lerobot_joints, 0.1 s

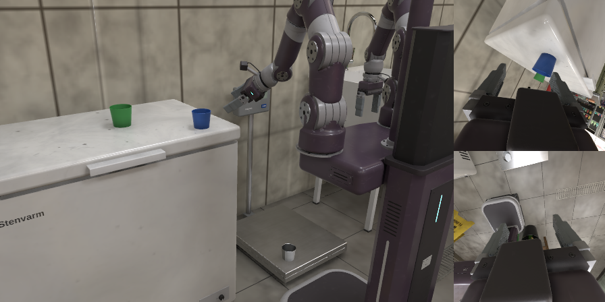R joints 35 -1 26 120 0 36 -35, 289 -346 867, -1 1 -100, 0 -100 -1, 94. L joints -18 -1 28 122 -110 38 -16, 479 185 945, 73 36 -57, -60 75 -29, 94. Torso joints 580. Camera -623 989 1284, 76 -54 -36, -58 -82 0
{"right_j1.pos": 34.7, "right_j2.pos": -1.0, "right_j3.pos": 25.7, "right_j4.pos": 120.2, "right_j5.pos": 0.4, "right_j6.pos": 35.6, "right_j7.pos": -35.1, "right_grip.pos": 100, "left_j1.pos": -18.3, "left_j2.pos": -1.3, "left_j3.pos": 28.5, "left_j4.pos": 121.9, "left_j5.pos": -109.6, "left_j6.pos": 37.7, "left_j7.pos": -15.8, "left_grip.pos": 100, "t1.pos": 580.3}

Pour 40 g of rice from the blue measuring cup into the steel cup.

{"right_j1.pos": 34.7, "right_j2.pos": -1.1, "right_j3.pos": 25.7, "right_j4.pos": 120.2, "right_j5.pos": 0.3, "right_j6.pos": 35.6, "right_j7.pos": -35.0, "right_grip.pos": 100, "left_j1.pos": -14.0, "left_j2.pos": -3.1, "left_j3.pos": 30.7, "left_j4.pos": 123.7, "left_j5.pos": -118.7, "left_j6.pos": 38.8, "left_j7.pos": -18.3, "left_grip.pos": 100, "t1.pos": 580.3}
